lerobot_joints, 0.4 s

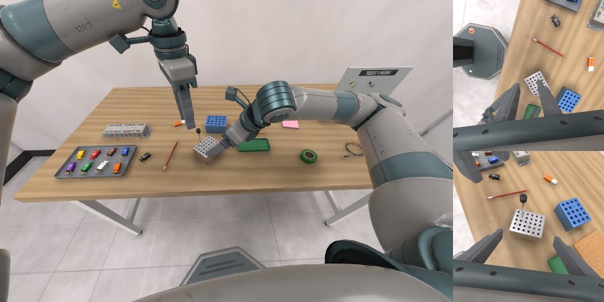R joints 79 41 -71 140 -114 81 -130, 506 -63 103, 41 42 -81, 72 -69 1, 117. L joints 103 20 -75 108 -72 104 -160, 499 32 221, 0 0 -100, 95 33 1, 40. Torso joints 570. Camera 131 -15 492, 64 -12 -76, -18 -98 0
{"right_j1.pos": 78.9, "right_j2.pos": 41.0, "right_j3.pos": -70.6, "right_j4.pos": 139.9, "right_j5.pos": -114.3, "right_j6.pos": 81.5, "right_j7.pos": -130.1, "right_grip.pos": 91, "left_j1.pos": 103.2, "left_j2.pos": 20.0, "left_j3.pos": -75.0, "left_j4.pos": 107.6, "left_j5.pos": -72.2, "left_j6.pos": 104.5, "left_j7.pos": -159.5, "left_grip.pos": 31, "t1.pos": 570.4}

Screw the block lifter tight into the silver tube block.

{"right_j1.pos": 83.0, "right_j2.pos": 42.9, "right_j3.pos": -69.1, "right_j4.pos": 137.6, "right_j5.pos": -102.2, "right_j6.pos": 82.6, "right_j7.pos": -137.3, "right_grip.pos": 91, "left_j1.pos": 103.2, "left_j2.pos": 20.0, "left_j3.pos": -74.9, "left_j4.pos": 107.4, "left_j5.pos": -72.0, "left_j6.pos": 104.6, "left_j7.pos": -159.6, "left_grip.pos": 31, "t1.pos": 570.4}
